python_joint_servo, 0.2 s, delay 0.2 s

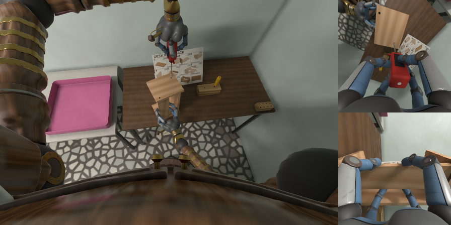R joints -36 -16 -1 80 23 28 25, 546 49 168, 90 45 0, 32 -64 70, 100, tips 0 -62 178, 51 -13 176, -9 57 177, -58 10 177. L joints 25 93 -92 99 88 -86 -19, 683 1 556, 8 -1 -100, 6 100 0, 31, tips 0 25 176, 15 -12 173, -21 -25 176, -34 13 179. Torso joints 615. Base. Camera 98 2 1077, 42 1 -91, 2 -100 0
right.servo_j([-0.631, -0.283, -0.019, 1.393, 0.402, 0.496, 0.432])
right.gripper.move(0.100)
right.move_thumb(0.000, -0.062, 0.178)
right.move_index(0.051, -0.013, 0.176)
right.move_middle(-0.009, 0.057, 0.177)
right.move_ring(-0.058, 0.010, 0.177)
left.servo_j([0.428, 1.623, -1.602, 1.729, 1.537, -1.502, -0.327])
left.gripper.move(0.031)
left.move_thumb(0.000, 0.025, 0.176)
left.move_index(0.015, -0.012, 0.173)
left.move_middle(-0.021, -0.025, 0.176)
left.move_ring(-0.034, 0.013, 0.179)
torso.move(0.615)
base.move(0.000, 0.000, 0.000)

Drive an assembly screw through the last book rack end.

right.servo_j([-0.624, -0.284, -0.025, 1.397, 0.405, 0.493, 0.417])
right.gripper.move(0.085)
right.move_thumb(-0.001, -0.029, 0.168)
right.move_index(0.016, 0.024, 0.159)
right.move_middle(0.020, 0.012, 0.156)
right.move_ring(-0.013, -0.023, 0.156)
left.servo_j([0.427, 1.603, -1.619, 1.736, 1.507, -1.490, -0.318])
left.gripper.move(0.016)
left.move_thumb(0.005, -0.002, 0.157)
left.move_index(-0.013, -0.003, 0.152)
left.move_middle(-0.010, 0.014, 0.151)
left.move_ring(0.022, 0.005, 0.134)
